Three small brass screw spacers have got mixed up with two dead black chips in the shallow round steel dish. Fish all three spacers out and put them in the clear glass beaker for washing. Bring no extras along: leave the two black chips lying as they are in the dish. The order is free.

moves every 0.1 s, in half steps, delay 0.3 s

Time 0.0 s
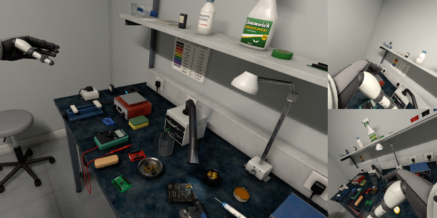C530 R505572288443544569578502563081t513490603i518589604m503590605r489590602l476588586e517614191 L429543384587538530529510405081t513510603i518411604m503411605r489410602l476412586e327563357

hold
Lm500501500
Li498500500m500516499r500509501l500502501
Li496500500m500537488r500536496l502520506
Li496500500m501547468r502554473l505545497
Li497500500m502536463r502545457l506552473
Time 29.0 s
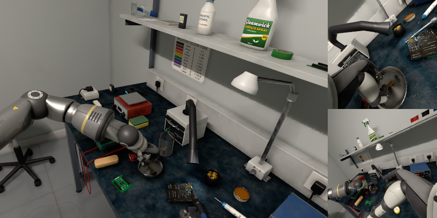C530 R505572288443544569578502563081t513490603i518589604m503590605r489590602l476588586e516614191 L501651398500600500420500440008t515476590i515447591m505464562r492467555l482468550e406588391

L500518500
L500522500500498500500
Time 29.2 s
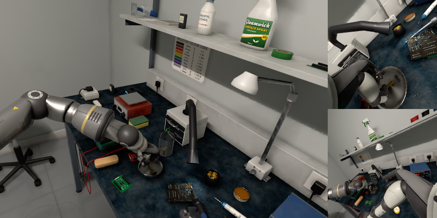C530 R505572288443544569578502563081t513490603i518589604m503590605r489590602l476588586e516614191 L501651398500600500420500440008t515475590i515446591m505464562r492466556l482467550e406588391

L500522500
L500520500
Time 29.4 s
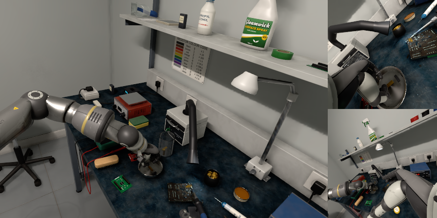C530 R505572288443544569578502563081t513490603i518589604m503590605r489590602l476588586e516614191 L501653398500600500420500440007t515475590i515446591m505464562r492466556l482467550e406589391

L500516500
L500512500
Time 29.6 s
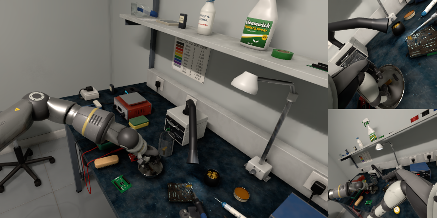C530 R505572288443544569578502563081t513490603i518589604m503590605r489590602l476588586e516614191 L501655398500600500421500439007t515475590i515446591m505464562r492466556l482467550e406590391

L500508500t500499500i500501500
L500504500t500495500i500505500
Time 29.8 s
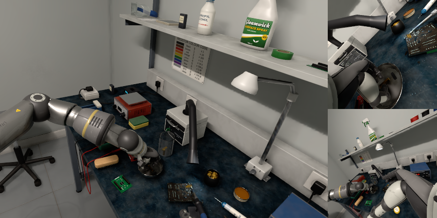C530 R505572288443544569578502563081t513490603i518589604m503590605r489590602l476588586e516614191 L501657398500600500421500439007t515475590i515446591m505464562r492466556l482467550e407591391

L500502500
Li501504500
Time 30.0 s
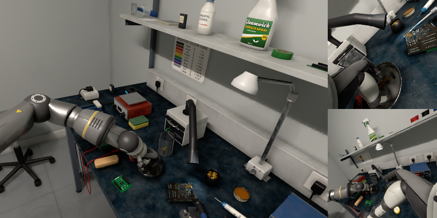C530 R505572288443544569578502563081t513490603i518589604m503590605r489590602l476588586e516614191 L501658398500600500421500439007t515475590i515446591m505464562r492466556l482467550e407591391

Li501504500
L500502500t500498500i501504501
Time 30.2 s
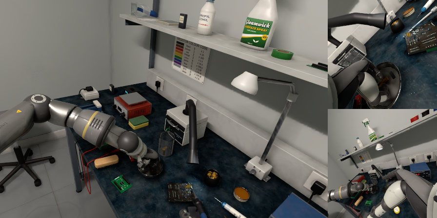C530 R505572288443544569578502563081t513490603i518589604m503590605r489590602l476588586e516614191 L501658398500600500421500439002t515472590i515450591m505464562r492466556l482467550e407591391

Lt500502500i499500500
Lt500499499i500501499m500500498r500500498l500500498
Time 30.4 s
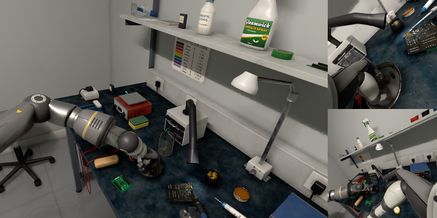C530 R505572288443544569578502563081t513490603i518589604m503590605r489590602l476588586e516614191 L501658398500600500421500439000t515470590i516451591m505464562r492466556l482467550e407591391

Lt500499498m500500497l501500498
Lt500496498i500503499r500500497
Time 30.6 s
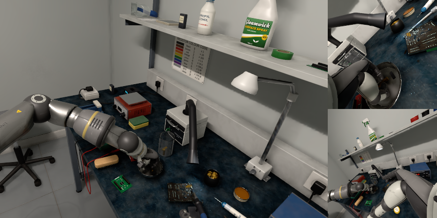C530 R505572288443544569578502563081t513490603i518589604m503590605r489590602l476588586e516614191 L501658398500600500421500439000t515471591i516453592m505464562r492466556l482467550e407591391

L500492500m500500497l501500498e500490500
L500482500m500500497r500500498e500484500
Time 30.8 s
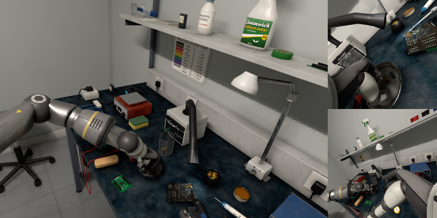C530 R505572288443544569578502563081t513490603i518589604m503590605r489590602l476588586e516614191 L501658398500600500421500439000t515471590i516452591m505464560r492466554l482467549e407591391

L502470500t501498500r500500498l500500498
L503456504r500500498
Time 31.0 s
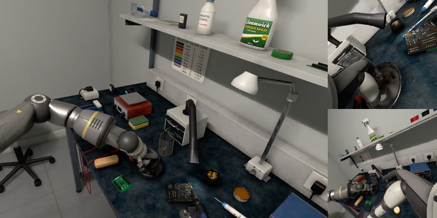C530 R505572288443544569578502563081t513490603i518589604m503590605r489590602l476588586e517614191 L501658398500600500421500439000t514470589i516453591m506464559r492466553l483467548e407590391

L509436515m500499499r500499498l500499499
L516422530t500497499i500503499l500499499
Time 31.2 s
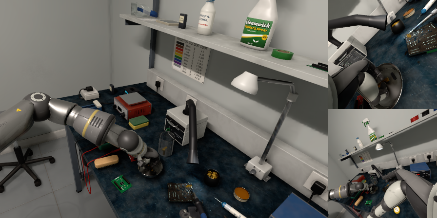C530 R506572288443544569578502563081t513490603i518589604m503590605r489590602l476588586e517614192 L501655398500600500421500439000t514470589i516453591m506464557r492466552l483467547e406589391

L528424552
L538438570
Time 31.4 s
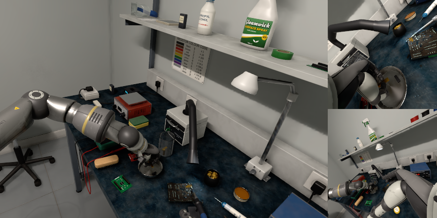C530 R505572288443544569578502563081t513490603i518589604m503590605r489590602l476588586e517614192 L502648400500600500421500439000t515470590i516453591m506463557r492466551l482467546e406586391

L545460585
L548480589
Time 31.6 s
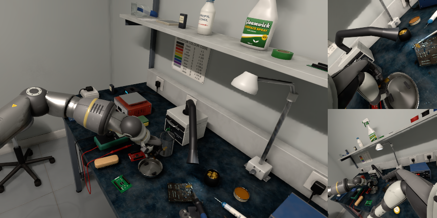C530 R505572288443544569578502563081t513490603i518589604m503590605r489590602l476588586e517614191 L505640405500600500421500439000t515470590i516453591m506463556r492466550l482466545e408584390

L542496579
L535500565
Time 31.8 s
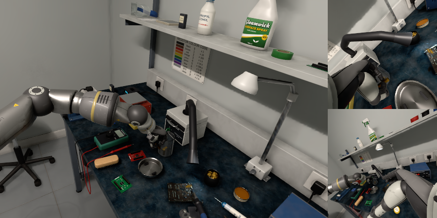C530 R505572288443544569578502563081t513490603i518589604m503590605r489590602l476588586e517614191 L509635414500600500421500439000t515470590i515453592m506463556r492466550l482466545e413584388

L523502546
L514504528
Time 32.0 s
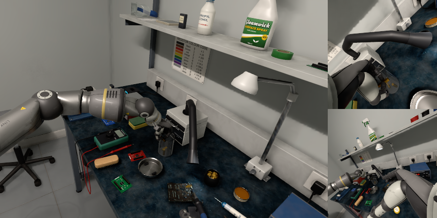C530 R505572288443544569578502563081t513490603i518589604m503590605r489590602l476588586e517614192 L514634422499600500421499439000t515470590i515453592m506463556r492466550l482466545e420586386

L507504513
L501502506
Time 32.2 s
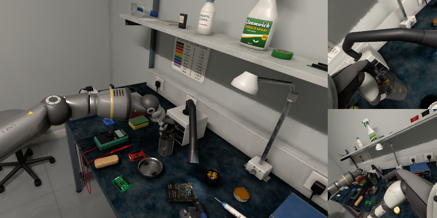C530 R505572288443544569578502563081t513490603i518589604m503590605r489590602l476588586e517614192 L517635428500600500421499439000t515470590i515453592m506463556r492466550l482466545e426588384

hold
hold
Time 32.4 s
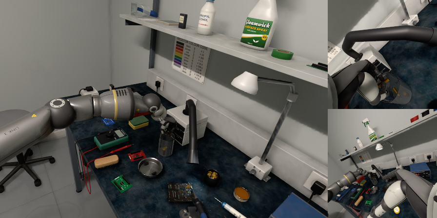C530 R505572288443544569578502563081t513490603i518589604m503590605r489590602l476588586e517614192 L518635429500600500421500439000t515470590i515453592m506463556r492466550l482466545e427589383

L500508500
L500516500
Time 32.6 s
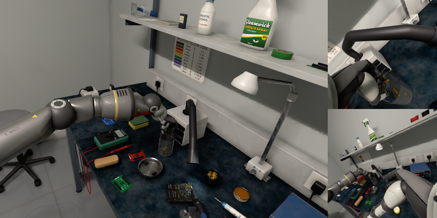C530 R505572288443544569578502563081t513490603i518589604m503590605r489590602l476588586e517614191 L518635430500600500421500439000t515470590i515453592m506463556r492466550l482466545e428589383

L500518500
L500514500t500498500
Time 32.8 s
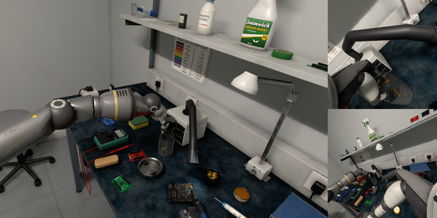C530 R505572288443544569578502563081t513490603i518589604m503590605r489590602l476588586e517614191 L518635430500600500421500439000t515470590i515453592m506463556r492466550l482466545e428590383

Lt500499500i500501500
Lt500501500i500499500
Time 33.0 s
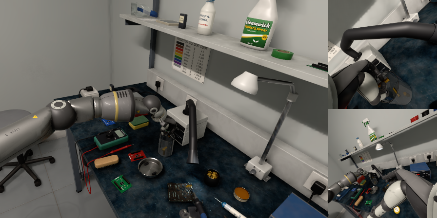C530 R505572288443544569578502563081t513490603i518589604m503590605r489590602l476588586e517614191 L518637430500600500421500439000t515470590i515453592m506463556r492466550l482466545e427591383

hold
Lt500501500i500498500
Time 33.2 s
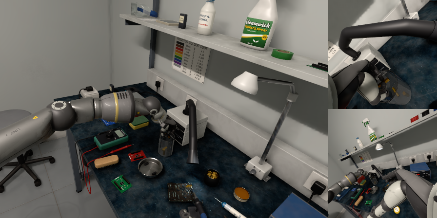C530 R505572288443544569578502563081t513490603i518589604m503590605r489590602l476588586e517614192 L518638429500600500421500439000t515470590i515453592m506463556r492466550l482466545e427591383

Lt500502500
Lt500504500i499495500m500500503r500500502l500500501
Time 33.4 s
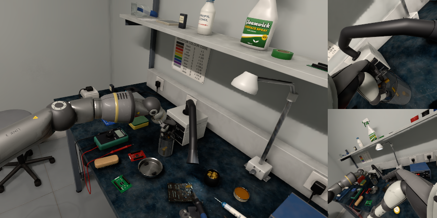C530 R505572288443544569578502563081t513490603i518589604m503590605r489590602l476588586e517614192 L518638429500600500421500439000t515470590i515453592m506463556r492466550l482466545e427591383

Lt500503500m500501504r500501504l500500502
Lm500500504
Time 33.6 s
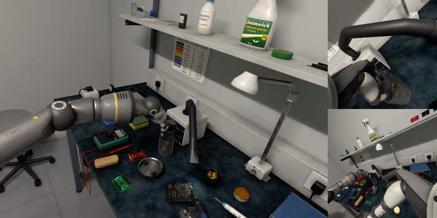C530 R505572288443544569578502563081t513490603i518589604m503590605r489590602l476588586e517614192 L518638430500600500421500439001t515471590i515452592m506463556r492466550l482466545e427591383

Lm500500504r500500503
L500498500l500500501
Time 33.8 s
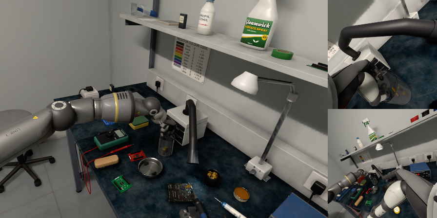C530 R505572288443544569578502563081t513490603i518589604m503590605r489590602l476588586e517614192 L518638430500600500421500439005t515473590i515449592m506463558r492466552l482466546e427591383

L500488500l500501503
L500472498502500498500t500501500i500499500r500500501
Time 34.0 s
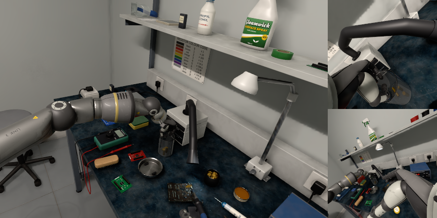C530 R505572288443544569578502563081t513490603i518589604m503590605r489590602l476588586e517614192 L518638430500600500421500439006t515474590i515447592m506463560r492467554l482466547e427591383

L497446496508500490500t500505501i500495500
L493424495517500480500t499508501i499492500e449452518
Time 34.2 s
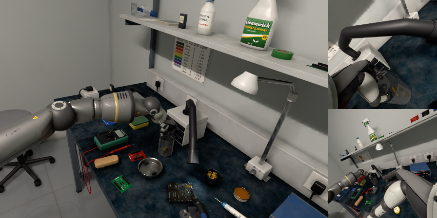C530 R505572288443544569578502563081t513490603i518589604m503590605r489590602l476588586e517614192 L518637430500600500421500439006t515474590i515447592m506463562r492466555l482466548e427590383

L488408492522500475500t499510501i499490500
L483400485523500473500t498510500i498489499
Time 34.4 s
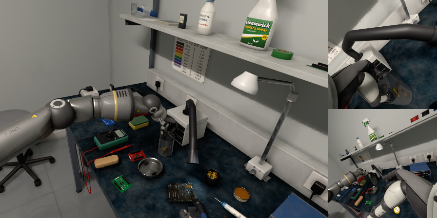C530 R506572288443544569578502563081t513490603i518589604m503590605r489590602l476588586e517614192 L518632429503600503421504439008t515475590i515446592m506463562r492466555l482467550e425588384

L478400480525500473500t499511501i499489502
L473404475523500473500t499512505i499489505
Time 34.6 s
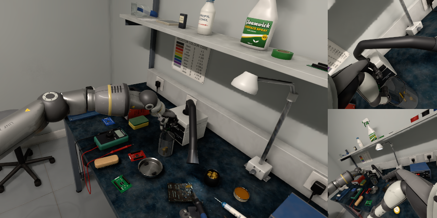C530 R505572288443544569578502563081t513490603i518589604m503590605r489590602l476588586e517614191 L517625429510599509421513440015t514480591i514441592m506463562r492466555l482467550e422585385

L468420472520500476500t500512509i500489510
L468438472517500480500t500512511i500491511
